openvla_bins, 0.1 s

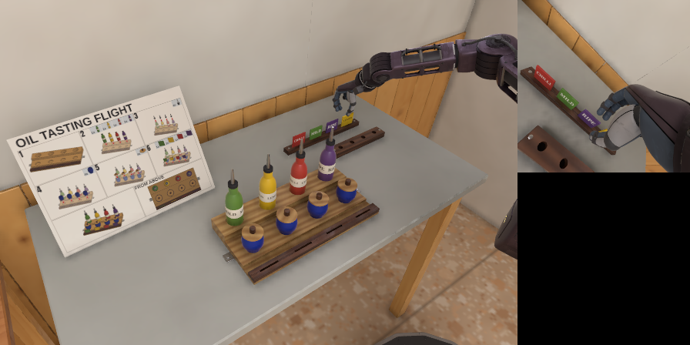R 266 -196 1197, 0 76 65, -60 -52 61, 26, tips 13 20 104, 20 58 105, 5 58 105, -8 34 56, -18 33 50. Base. Camera 766, 0 -75 -66

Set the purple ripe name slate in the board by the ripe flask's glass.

124 130 139 128 131 130 80 128 128 128 128 128 128 128 128 128 128 128 128 128 128 128 128 128 128
